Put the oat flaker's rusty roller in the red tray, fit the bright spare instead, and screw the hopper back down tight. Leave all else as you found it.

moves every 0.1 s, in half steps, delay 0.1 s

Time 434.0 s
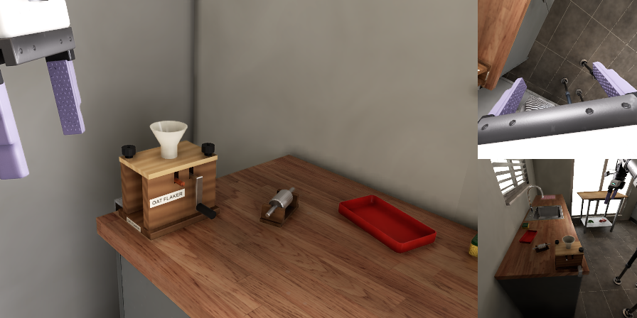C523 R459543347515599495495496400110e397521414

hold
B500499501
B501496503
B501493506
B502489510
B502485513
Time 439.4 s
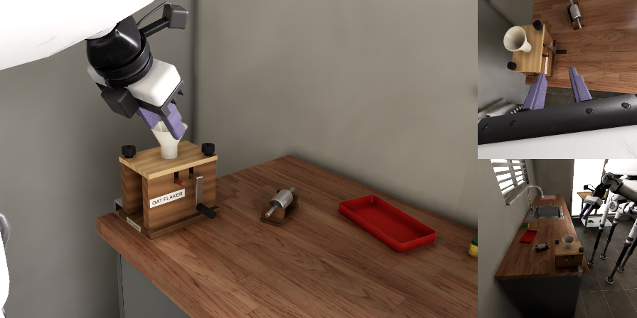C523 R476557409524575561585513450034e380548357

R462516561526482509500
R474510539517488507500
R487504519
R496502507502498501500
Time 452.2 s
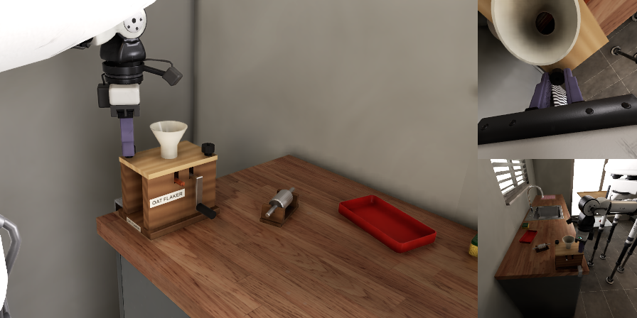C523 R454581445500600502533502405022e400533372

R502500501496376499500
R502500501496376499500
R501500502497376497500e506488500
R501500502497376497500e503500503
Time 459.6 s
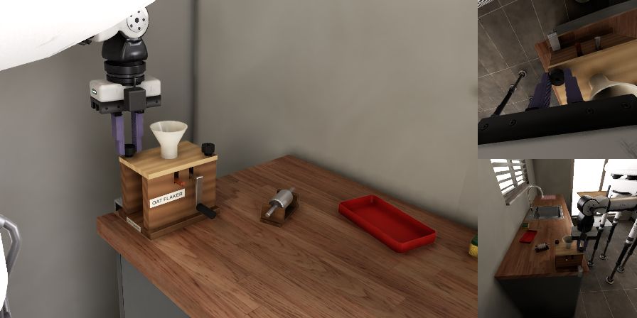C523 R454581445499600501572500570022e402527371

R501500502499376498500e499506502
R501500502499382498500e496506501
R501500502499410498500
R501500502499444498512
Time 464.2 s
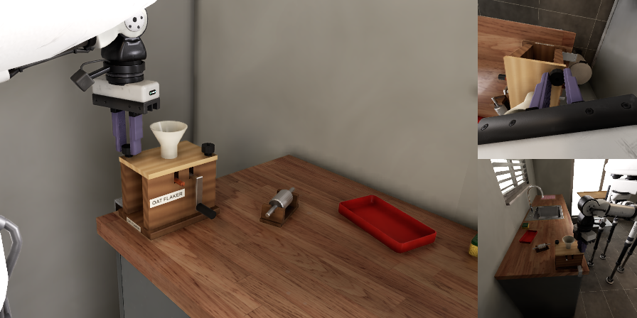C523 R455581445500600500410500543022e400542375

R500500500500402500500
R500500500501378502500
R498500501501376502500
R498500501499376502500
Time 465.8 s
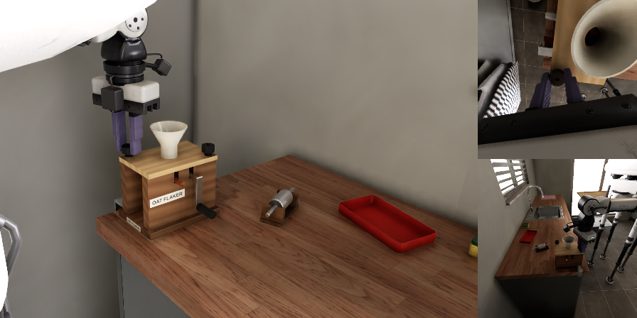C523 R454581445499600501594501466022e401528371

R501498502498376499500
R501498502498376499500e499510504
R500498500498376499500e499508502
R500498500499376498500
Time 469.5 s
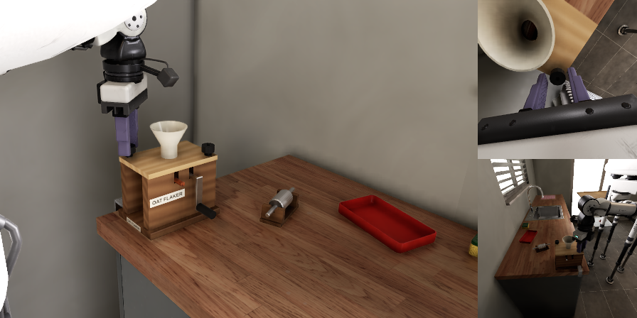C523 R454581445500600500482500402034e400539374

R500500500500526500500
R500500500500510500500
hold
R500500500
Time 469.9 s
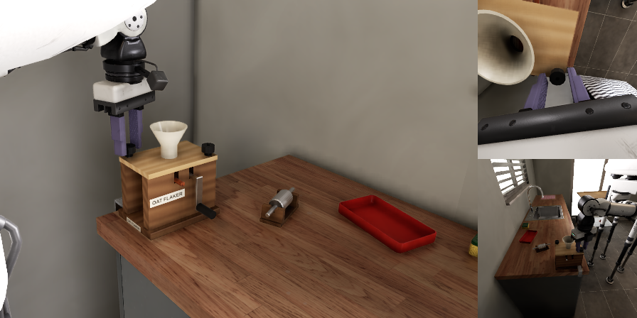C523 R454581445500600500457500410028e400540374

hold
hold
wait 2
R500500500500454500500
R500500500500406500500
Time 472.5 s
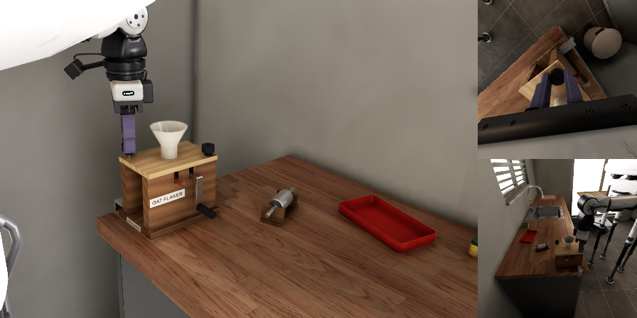C523 R455580445500600500468500595022e402526370

hold
hold
R501480498
R503462491500508500500
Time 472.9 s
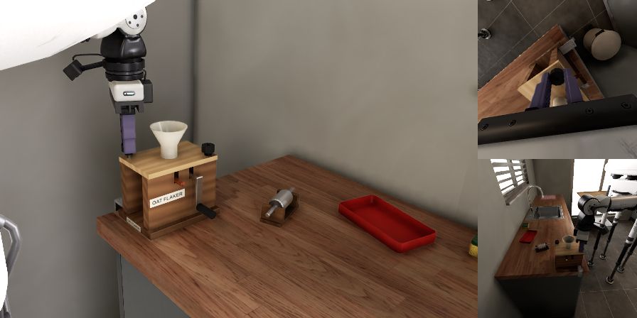C523 R454580445500600500466500594022e402526370

R510462457500534500500
R521478423500566500500
R544494410500590500500e468506476
R569506417500602500500
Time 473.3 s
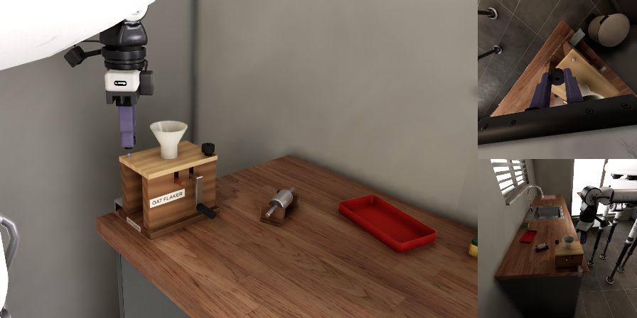C523 R457574434500600500498500600022e399523366

R595518440500604500500
R611524465500600500500
R618528477498596501500
R619532479499594498500
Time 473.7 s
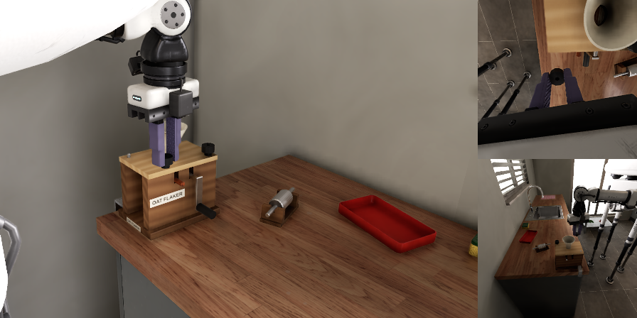C523 R481578422499600500572501570022e405528373

R618534481499594498500
R616536482499594498500
R614538485500596500500
R613542487502596499500
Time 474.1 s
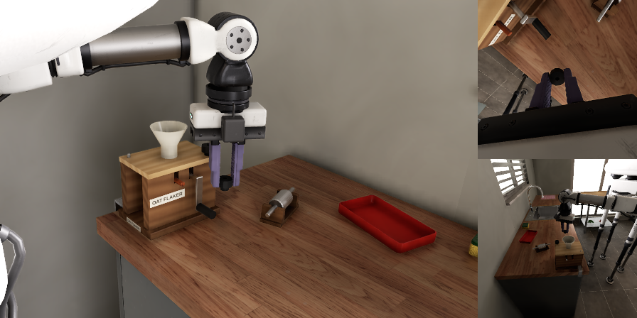C523 R502585418500600499599500517022e417533381

R613546487501594498500
R612548489499594498500
R610550490499594498500
R610550490499594498500
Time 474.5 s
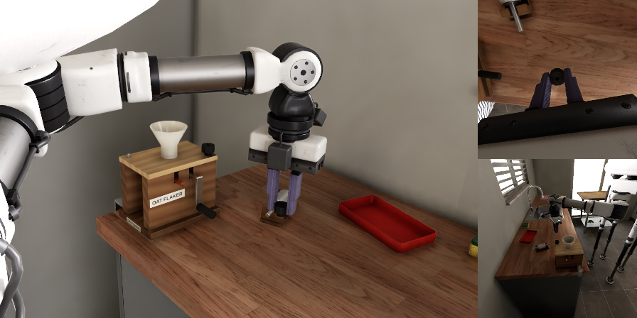C523 R525594416499600499587500450022e436541389

R608550491501592498500
R600550491502584499500
R569554494502560499500
R535554498499532498500
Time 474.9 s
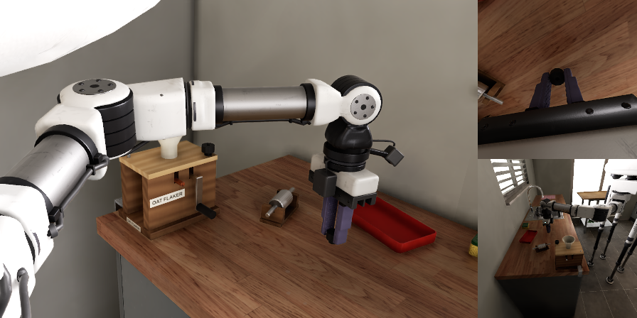C523 R548607413499600500538500407022e460550392

R511546501499512498500
R502532501
R500516500
hold
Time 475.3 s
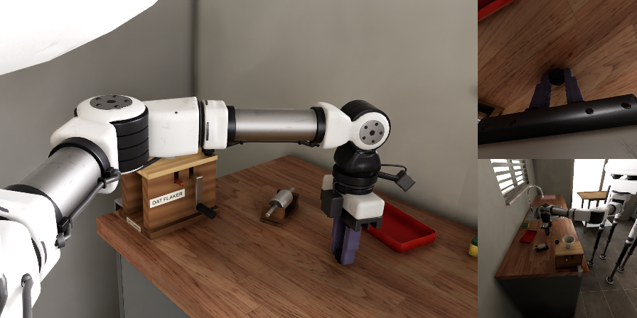C523 R550613413500600500533500405022e461553392

hold
R500508500500500500512
hold
hold
hold
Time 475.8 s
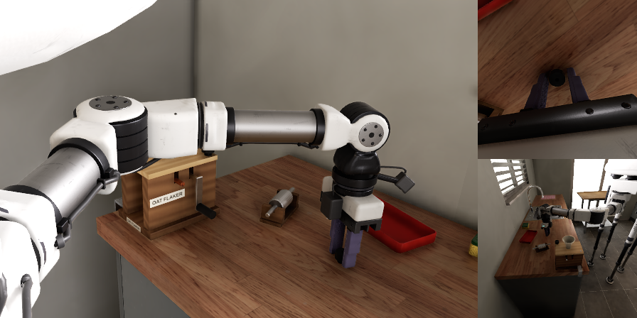C523 R550614413500600500532500405034e461554392

R498486501
R498468501
R492448507500510500500
R475432516500528500500
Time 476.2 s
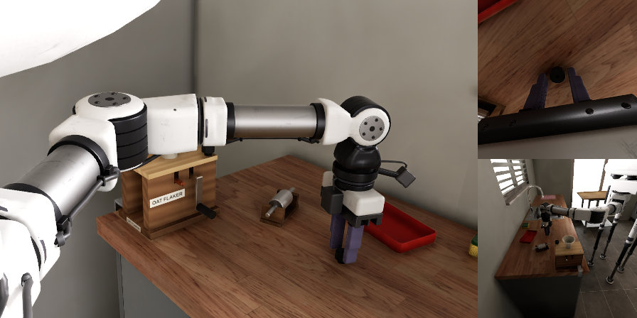C523 R550610413500600500532500405034e461552392

R456424528500554500500
R435426540500578500500
R425432548500592500500
R419438551500596500500e449486498
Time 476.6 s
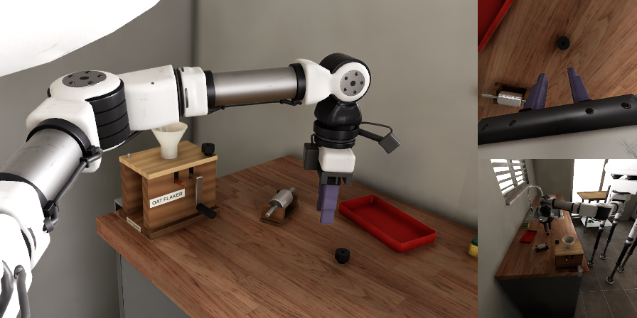C523 R539595420500600500489500401034e454546391

R417440552500598500500
R416444552500598500500
R414448553500598500500e453468489
R412452556500600500500e459464487
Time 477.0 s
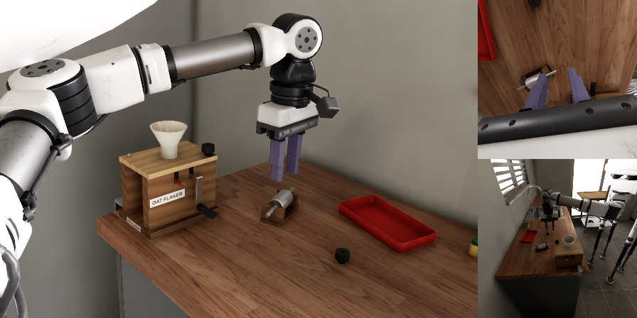C523 R520581433500600500422501438034e441541390

R410458556500600500500e461476489
R408466557500598500500
R412472556500594500500
R418478554500588500500
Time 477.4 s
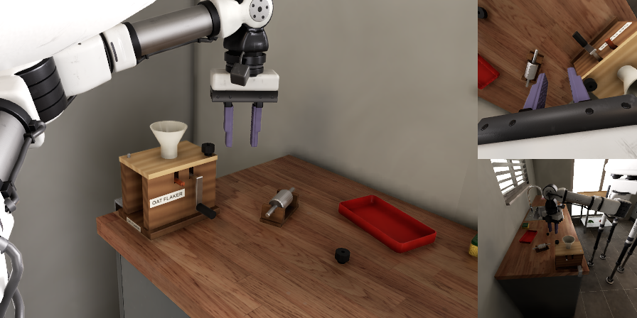C523 R503574443500600500400500495034e435538388

R432484543500572500500
R453490531502550499500
R472494517502530499500
hold
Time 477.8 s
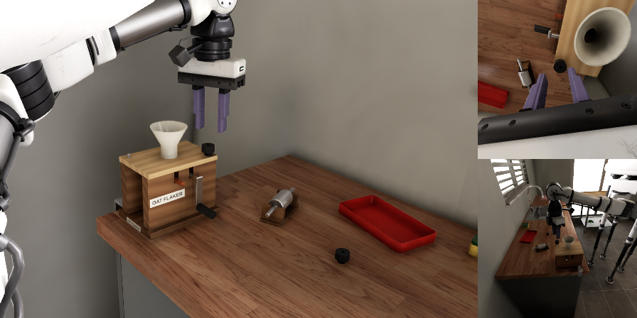C523 R491571452501600500408501539034e431537387

hold
R502500499501500502500
hold
R502508499
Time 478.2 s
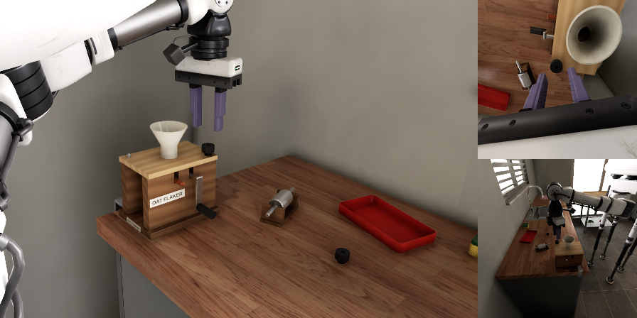C523 R490570452500600500409500542034e431537387

R502522499
R502536499
R502542499
R502540499
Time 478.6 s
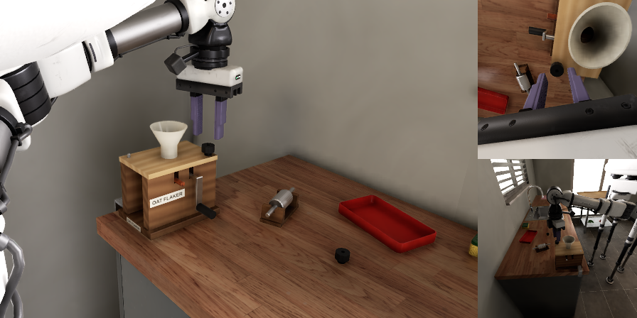C523 R490576452500600500409500542034e430539388

R500532500
R500522500
hold
hold
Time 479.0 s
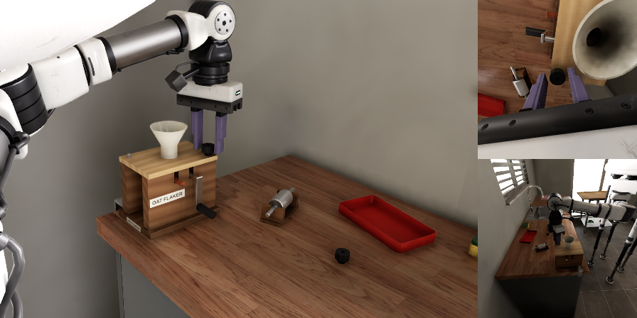C523 R490582452500600500409500542034e428542388

hold
R500500500500500500466
hold
hold
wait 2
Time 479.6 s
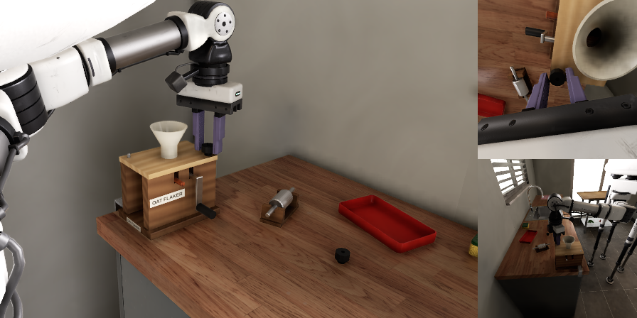C523 R490582452500600500409500542023e428543388

hold
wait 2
R500500500500452500500
R500500500498402501500
R500500500498378501500
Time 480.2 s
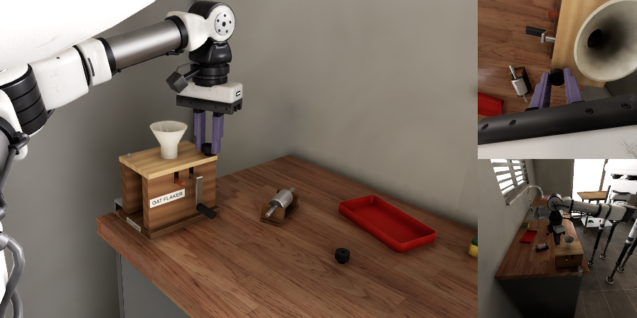C523 R490582452500600500405500532022e428542388

R500500500498376501500
R500498500498378501500
R500498500498378501500
R500498500498376501500
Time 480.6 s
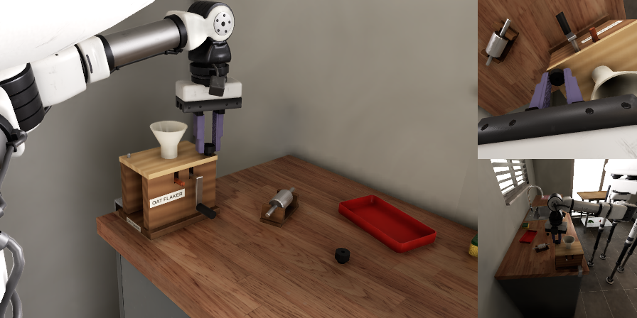C523 R490582452500600501415501447022e428541387

R500498500498376501500
R500498500498378501500
R502498499496378501500
R502498499496378501500
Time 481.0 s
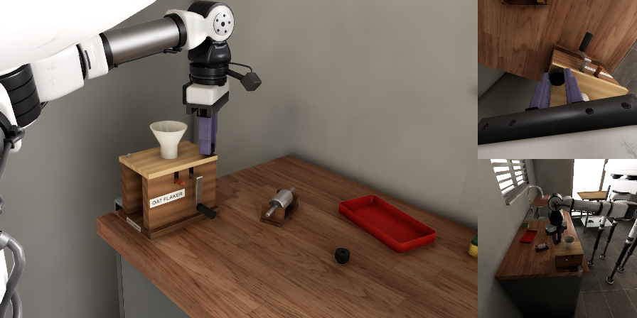C523 R490582452500600501487501401022e427539387

R502498499496376501500
R501498502496376501500
R501498502496378501500
R501498502498378499500
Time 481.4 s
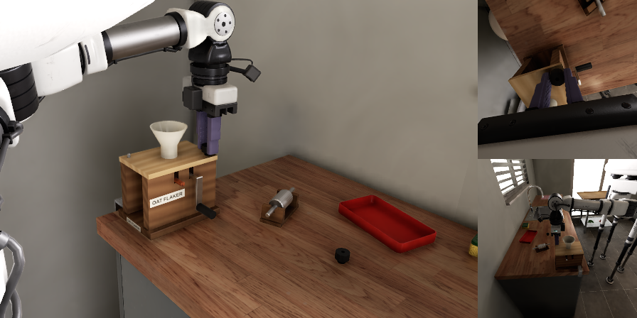C523 R490582452500600501569501428022e428536386

R502498501498376499500
R502498501498376499500e507496502
R502498501498378499500
R501498502498378499500
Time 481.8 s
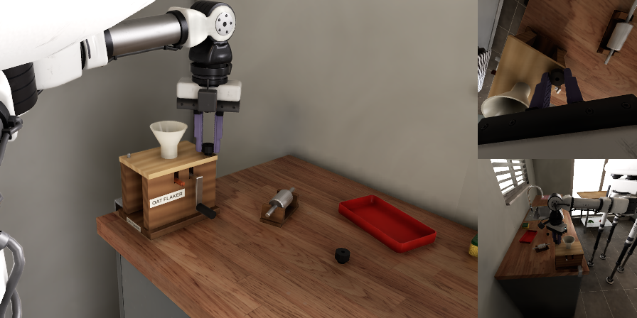C523 R490582451499600501600501507022e428534386

R501498502498376499500
R501498502498376499500
R501498502498378499500
R501498502499378498500
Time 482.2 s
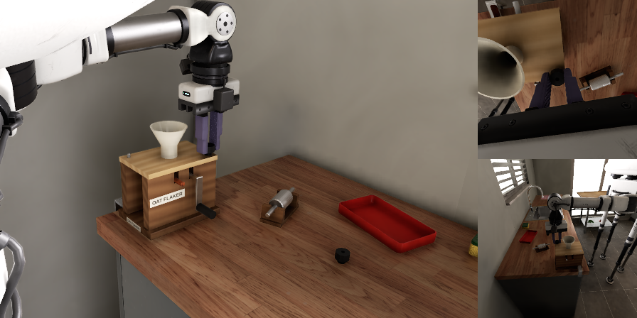C523 R490582452499600501557500582022e429532385

R501498502499382498500
R501498502499412498500
R500498500499446498512
R500498500499474498500
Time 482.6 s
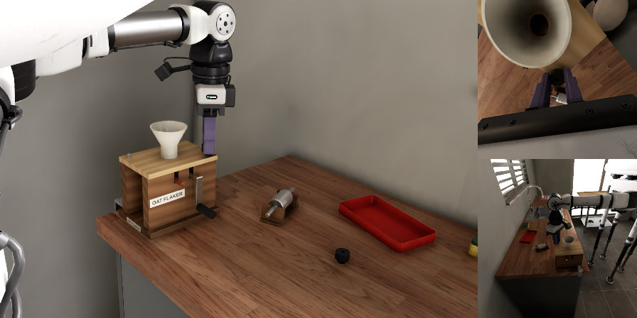C523 R490582452499600500483500598022e430528384

R500498500499490498500
hold
hold
hold
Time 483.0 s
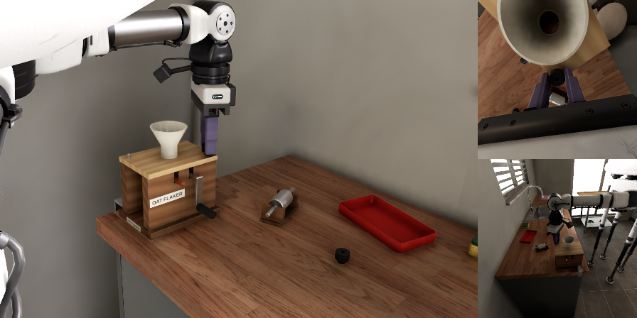C523 R490581452500600500471500596032e430528384

hold
hold
hold
R500500500500548500500
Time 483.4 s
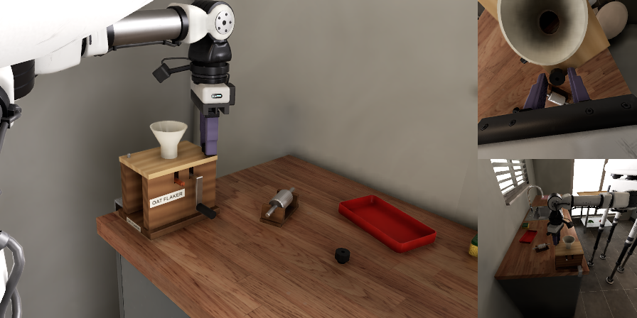C523 R490581452500600500471500596034e429528384

R500500500500598500500
R500500500500622500500
R500500500502624499500
R500500500499624498500
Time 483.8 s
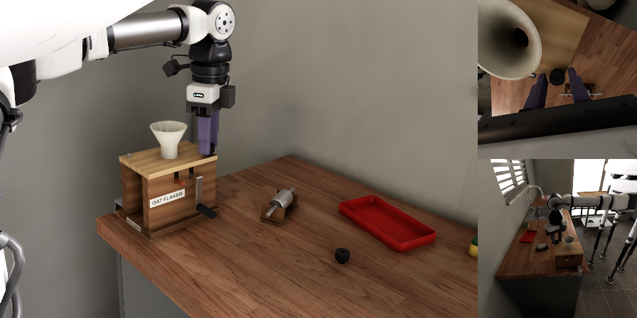C523 R490581452500600500537500593034e429530385

R500500500499624498500
R502500499502624499500
R500500500502624499500
R500500500500624500500
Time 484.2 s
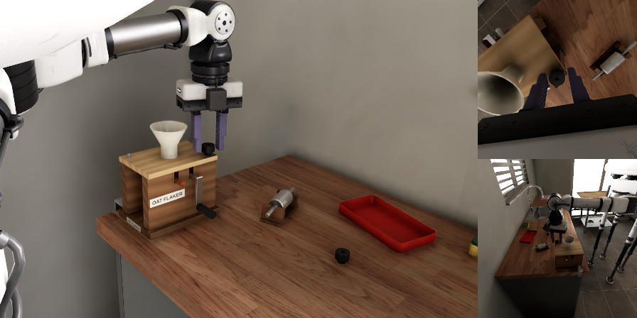C523 R490581451500600500595500530034e428533386

R501500502499624498500
R500500500499624498500
R498500501502624499500
R500500500502624499500
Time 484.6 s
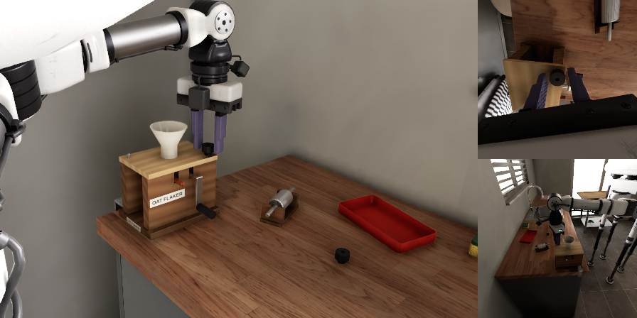C523 R490581452500600500583500444034e428536386

R500502500500624500500
R500502500499624498500
R500500500499624498500
R500500500500622500500
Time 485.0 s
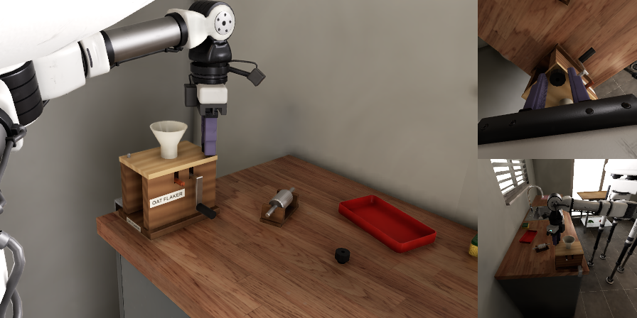C523 R490581452500600500508500400034e428538387

R500500500500624500500
R500500500499624498500
R500500500499624498500
R500500500502624499500
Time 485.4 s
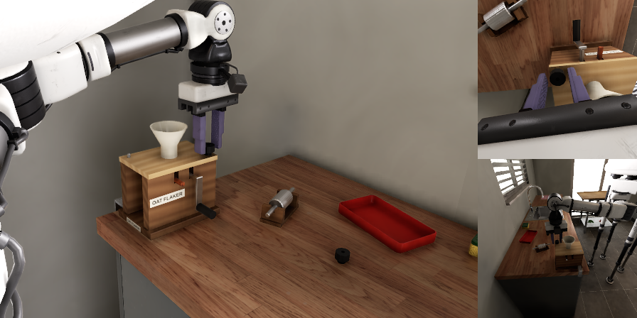C523 R490581452500600500428500431034e428540387

R500500500502624499500
R498500501500624500500
R500500500499618498500
R500500500499588498500
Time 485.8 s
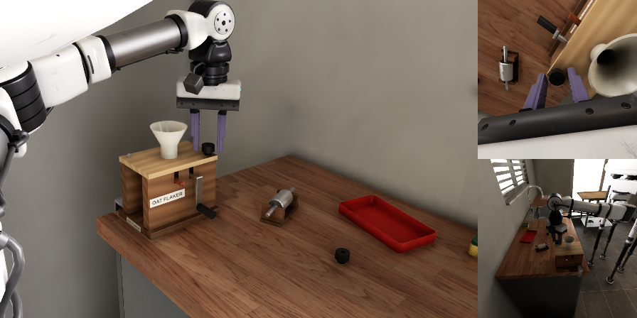C523 R490581452500600500401500513034e428542388

R500500500500554500466
R500500500500526500500
R500500500500510500500
hold
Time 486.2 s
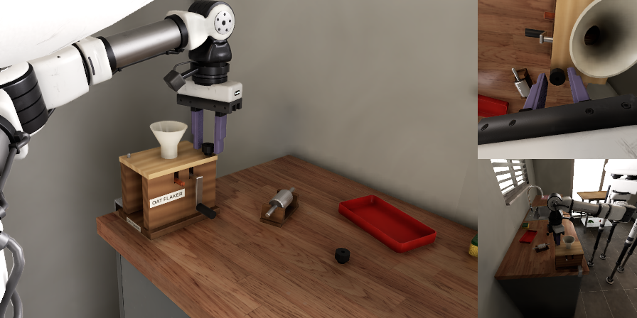C523 R490581452500600500411500546034e429542388

hold
hold
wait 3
R500500500501450502500
R500500500501402502500
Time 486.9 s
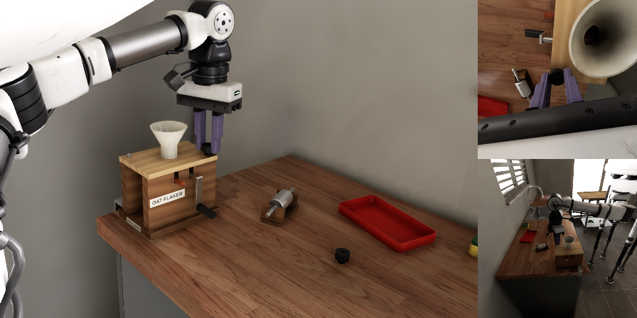C523 R490581452500600500412500547022e428542388

R500500500501378502500
R500500500499376502500
R500500500499376502500
R500500500499376502500
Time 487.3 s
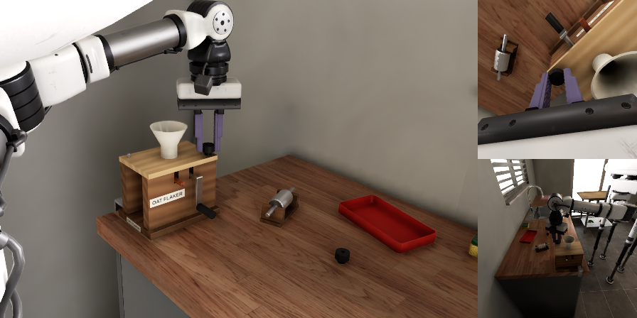C523 R490581452501600500404501470022e428541388

R500500500497376503500
R500500500497376503500e509494502
R500500500497376503500
R500500500496376501500
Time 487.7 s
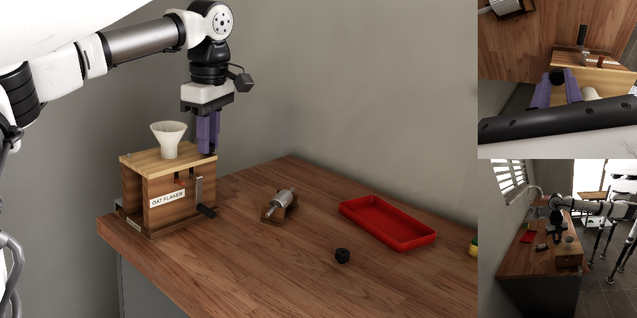C523 R490581452501600501463502407022e427539387

R500500500496376501500
R502500499494376502500
R502500499496376499500
R502500501496376499500
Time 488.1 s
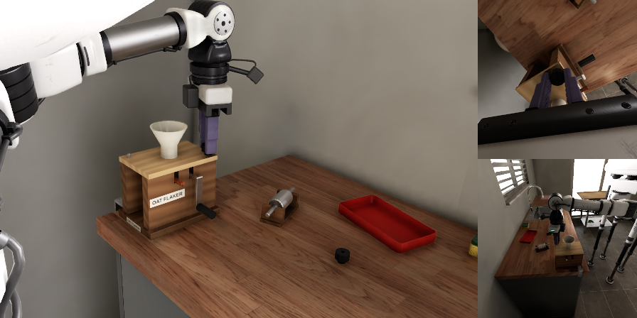C523 R490581452500600502549502413022e427537386

R501500502496376499500
R501500502496376499500
R502500501497376497500
R502500501498376499500
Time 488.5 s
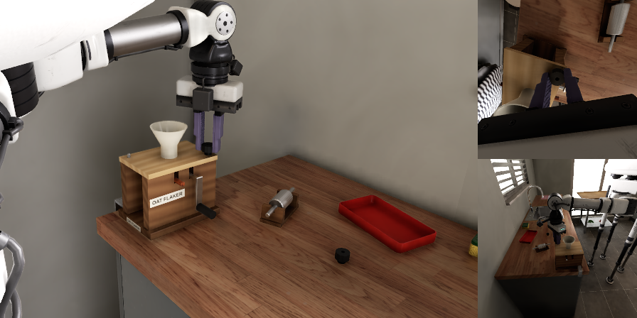C523 R490581452499600501599501483022e428534386

R502500501498376499500
R501500502499376498500e499496498
R501500502499376498500
R501500502499376498500
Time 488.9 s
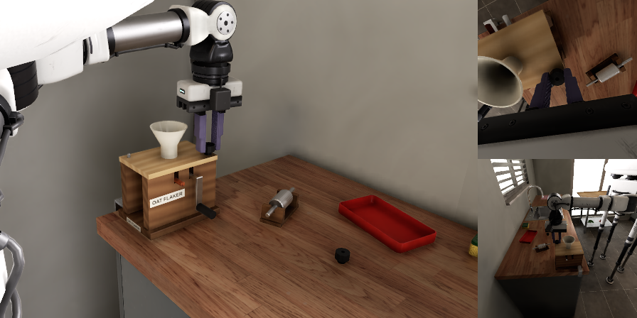C523 R490581452499600500575501566022e429532385

R501500502499376498500
R501500502499382498500
R501500502499410498500
R500500500500446500512
